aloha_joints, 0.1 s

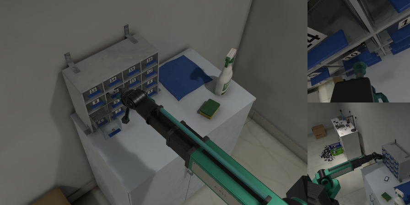R joints 41 89 79 82 -5 -39 26, 638 -526 187, 54 -54 -64, -82 -51 -26, 40. Torso joints 702. Camera 387 271 1187, 7 -61 -79, -99 -12 0
[0.717, 1.554, 0.079, 0.082, -0.086, -0.684, 0.460, 1.00, 0.702]

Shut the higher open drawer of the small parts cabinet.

[0.719, 1.554, 0.083, 0.087, -0.085, -0.683, 0.457, 1.00, 0.702]
